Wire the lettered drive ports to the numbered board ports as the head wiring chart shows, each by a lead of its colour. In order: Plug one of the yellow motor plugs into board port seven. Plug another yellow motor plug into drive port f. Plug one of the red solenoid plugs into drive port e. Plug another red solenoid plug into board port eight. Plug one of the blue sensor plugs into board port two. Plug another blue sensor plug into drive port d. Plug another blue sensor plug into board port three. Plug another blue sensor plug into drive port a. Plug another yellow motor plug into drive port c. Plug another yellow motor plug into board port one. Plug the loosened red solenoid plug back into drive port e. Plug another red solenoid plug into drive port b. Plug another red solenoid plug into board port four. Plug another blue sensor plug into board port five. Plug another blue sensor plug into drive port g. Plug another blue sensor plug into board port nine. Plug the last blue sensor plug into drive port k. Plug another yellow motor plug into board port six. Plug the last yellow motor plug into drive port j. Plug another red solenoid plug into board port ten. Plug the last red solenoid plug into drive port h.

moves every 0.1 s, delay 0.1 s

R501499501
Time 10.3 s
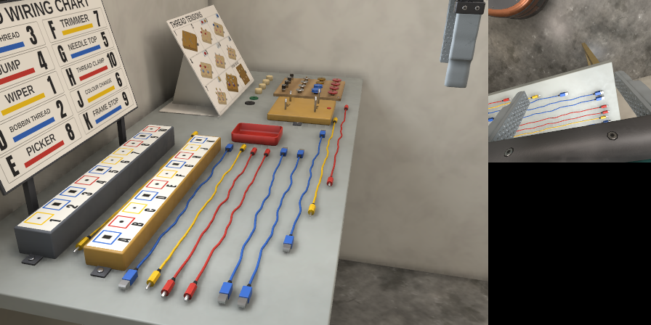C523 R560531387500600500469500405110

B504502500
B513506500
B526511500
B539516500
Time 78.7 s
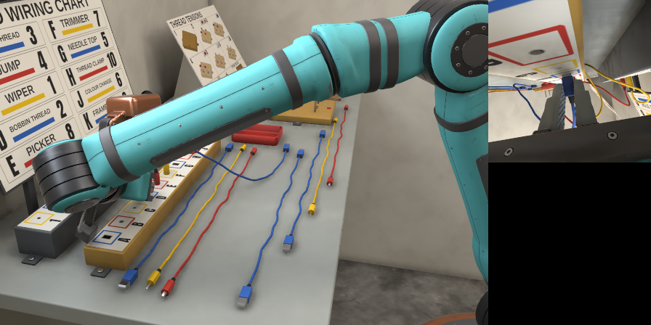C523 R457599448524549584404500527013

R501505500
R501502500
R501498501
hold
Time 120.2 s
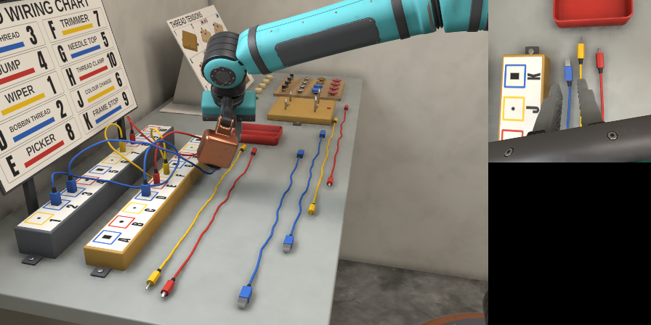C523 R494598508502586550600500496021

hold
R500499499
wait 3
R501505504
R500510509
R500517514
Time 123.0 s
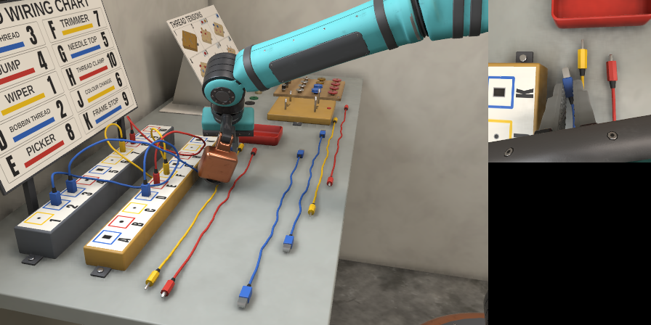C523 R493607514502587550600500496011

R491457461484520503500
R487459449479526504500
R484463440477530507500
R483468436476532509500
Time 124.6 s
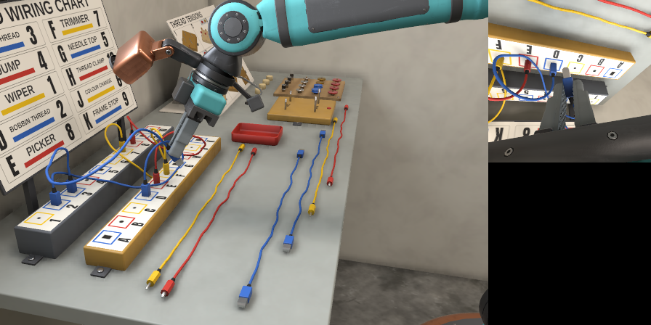C523 R469579437445583493515502401011

R482504460498518520500
R483505464499516518500
R483508469500513516500
R483510472501512514500
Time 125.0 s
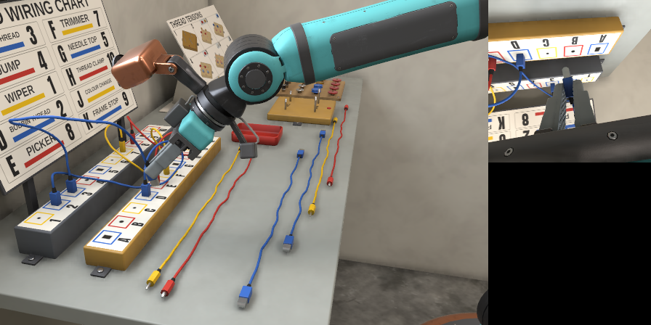C523 R463581425429570505495502400011

R483512475501511513500
R481513477501510512500
R477519480501509512500
R474522484502508510500
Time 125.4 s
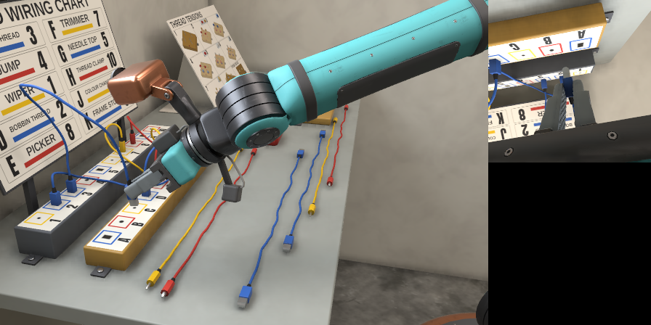C523 R456586416420557517480501402011

R476522491501506507500
R482517496501503505500
R490510500
R497504501500500501500
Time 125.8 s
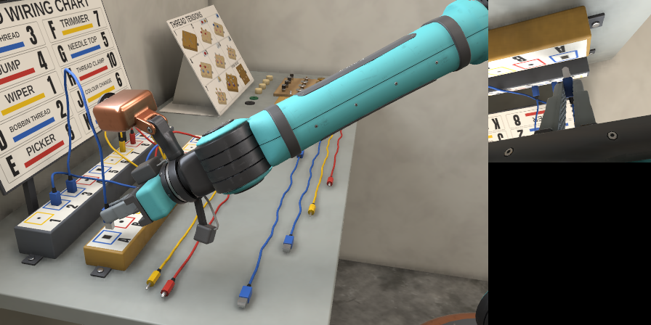C523 R448593413417550523474501403011

R500500501
hold
hold
hold
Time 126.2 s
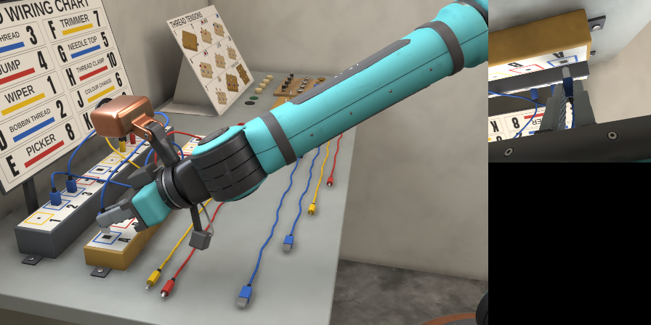C523 R447594413417550523474501403011

hold
hold
R502498502
hold
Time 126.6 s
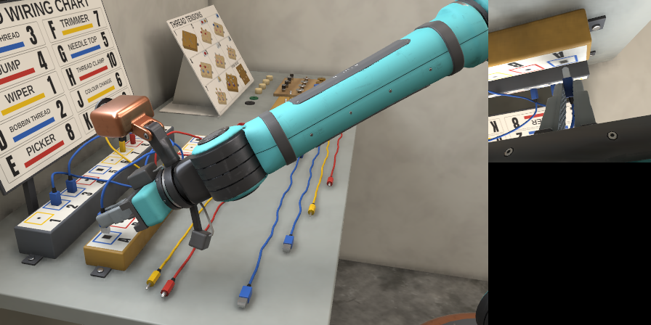C523 R447594413417550523474501403011

hold
hold
R501501500
R501503500
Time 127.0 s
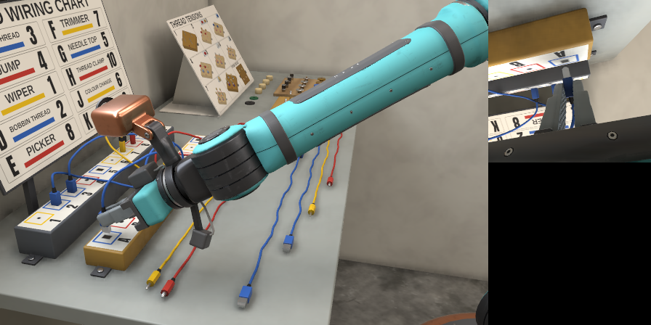C523 R447594413417550523474501403011

R501505501499499500500
R501506501
R502506501
R501507501
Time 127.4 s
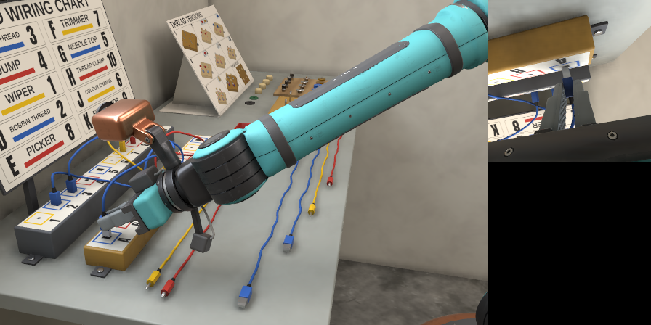C523 R447596413416550522475500403011

R501507501
R501509501
R501510501
R502510501
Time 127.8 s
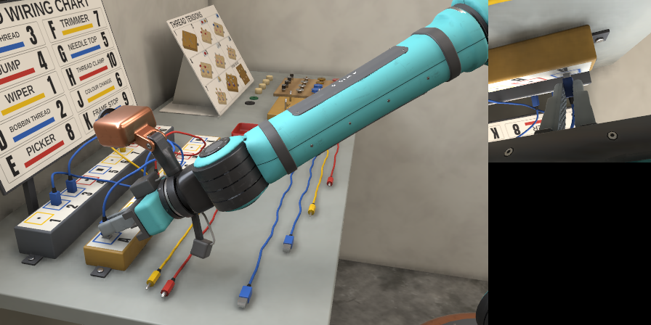C523 R447598413416550522475500403011

R501510501
R501507501
R501501501
R501498501
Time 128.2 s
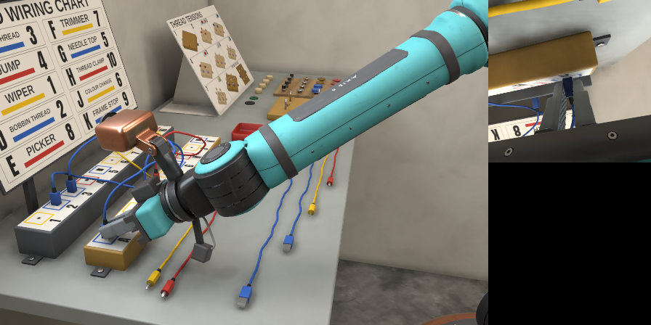C523 R447599413416549522475500403011

R501497501
hold
hold
hold
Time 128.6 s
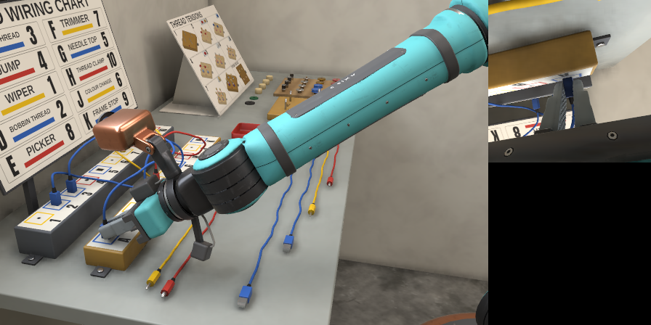C523 R447599413417551522475500403011

R502497501500500501517
hold
hold
hold
R502497500
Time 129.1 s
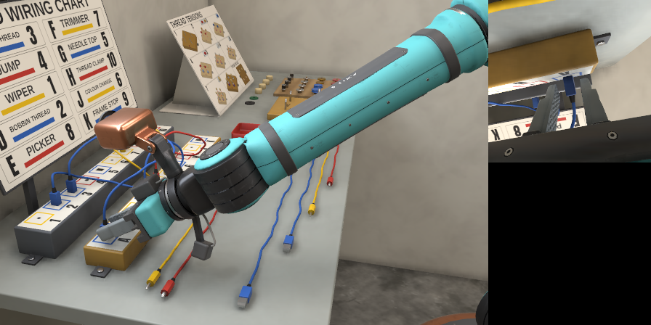C523 R448599413416550522475500403028

R508492499500501499500
R516484497500502499492
R525477494498508494500
R530474492496515489500
